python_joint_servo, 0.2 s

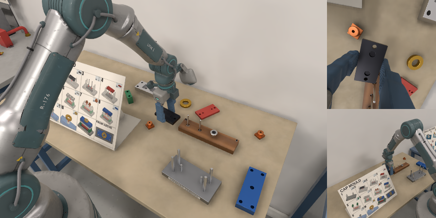R joints -12 44 98 0 31 93, 619 123 64, 11 2 -99, 98 16 11, 51. Torso joints 246. Base. Camera 154 -426 758, 45 57 -69, 75 -66 -6
arm.servo_j([-0.207, 0.769, 1.717, -0.006, 0.541, 1.623])
arm.gripper.move(0.051)
torso.move(0.246)
base.move(0.000, 0.000, 0.000)

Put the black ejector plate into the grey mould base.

arm.servo_j([-0.135, 0.687, 1.816, 0.007, 0.536, 1.533])
arm.gripper.move(0.041)
